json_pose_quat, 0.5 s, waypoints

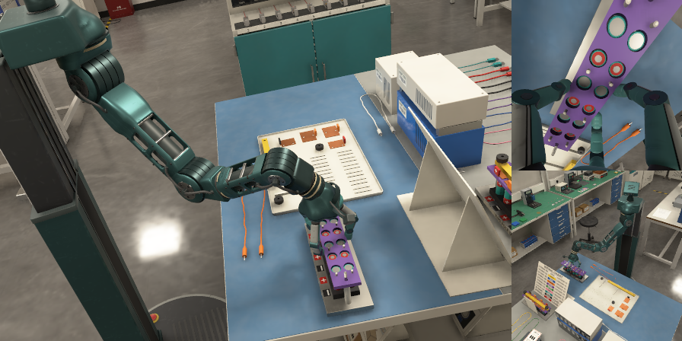R 471 -367 90, 2 1 -100, -98 21 -2, 64, tips 0 -51 152, 31 18 150, -29 17 150. Base. Camera 202 -1139 880, 15 81 -57, 94 -29 -18
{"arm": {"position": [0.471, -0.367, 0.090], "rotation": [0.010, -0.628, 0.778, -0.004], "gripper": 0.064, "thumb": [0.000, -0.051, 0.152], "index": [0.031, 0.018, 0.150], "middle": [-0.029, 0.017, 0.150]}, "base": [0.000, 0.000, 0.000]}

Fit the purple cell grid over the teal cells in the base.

{"arm": {"position": [0.471, -0.367, 0.084], "rotation": [0.010, -0.627, 0.779, -0.004], "gripper": 0.067, "thumb": [0.000, -0.054, 0.152], "index": [0.032, 0.019, 0.150], "middle": [-0.031, 0.018, 0.151]}, "base": [0.000, 0.000, -0.001]}
